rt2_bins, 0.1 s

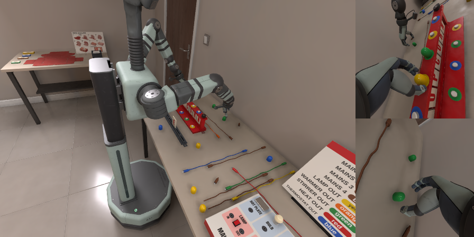R 664 -27 57, 24 -14 -96, 50 87 0, 53, tips 13 6 104, 20 72 105, 5 72 105, -8 34 55. L 439 222 132, -1 -2 -100, -76 65 -1, 38, tips 11 -14 104, 18 -65 105, 5 -64 105, -8 -34 54. Base. Camera -93 -755 714, 36 72 -60, 91 -40 7

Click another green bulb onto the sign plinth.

0 128 128 128 128 128 128 89 128 128 128 128 128 128 128 128 128 128 128 128 128 128 129 129 127 128 169 128 129 128 128 128 128 128 128 128 128 128 128 128 128 128
